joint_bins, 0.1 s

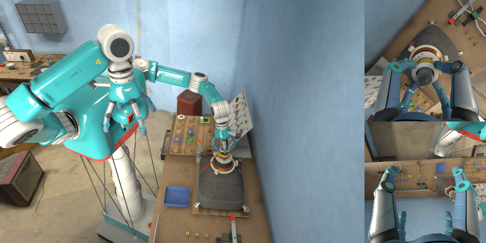R joints 133 68 -86 87 133 -114 -7, 365 -245 1418, 0 0 -100, 48 88 1, 126, tips 0 -73 123, 72 0 123, 0 72 123, -72 0 123. L joints 73 34 -59 78 -111 86 -15, 574 128 1029, 22 -7 -97, 33 -93 14, 47, tips 0 31 122, 31 0 123, 0 -30 123, -30 0 122. Torso joints 536. Base. Camera 706 -630 1806, -33 70 -63, 91 42 -1

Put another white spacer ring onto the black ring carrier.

128 128 128 128 128 128 128 255 128 128 128 128 128 128 128 128 128 128 128 128 131 125 127 121 131 131 125 66 128 128 128 128 128 128 128 128 128 128 128 128 128 128 128 128
